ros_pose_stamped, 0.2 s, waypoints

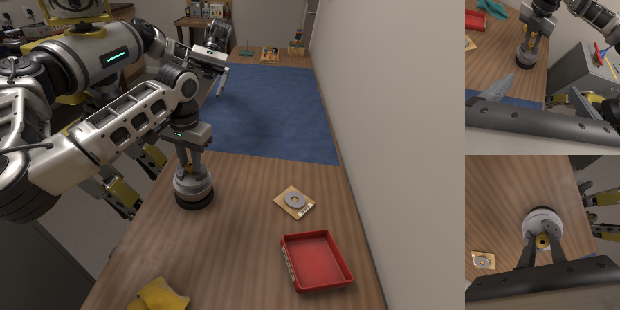R 400 -188 121, 0 0 -100, -98 18 0, 26. L 344 36 219, -7 -82 -56, -98 -5 20, 110. Base. Camera 602 -555 502, -19 73 -65, 97 26 1
right_pose: {position: {x: 0.3999, y: -0.1883, z: 0.1215}, orientation: {x: -0.640, y: 0.768, z: 0.002, w: 0.001}}
right_gripper: {position: 0.0265}
left_pose: {position: {x: 0.3442, y: 0.0358, z: 0.2193}, orientation: {x: 0.671, y: -0.575, z: 0.272, w: 0.381}}
left_gripper: {position: 0.1100}
base: {forward: 0.0000, left: 0.0000, turn_left: 0.000}

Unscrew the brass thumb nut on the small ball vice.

right_pose: {position: {x: 0.3998, y: -0.1880, z: 0.1206}, orientation: {x: -0.637, y: 0.771, z: 0.001, w: 0.001}}
right_gripper: {position: 0.0004}
left_pose: {position: {x: 0.3438, y: 0.0348, z: 0.2201}, orientation: {x: 0.671, y: -0.575, z: 0.272, w: 0.380}}
base: {forward: 0.0001, left: 0.0000, turn_left: 0.000}
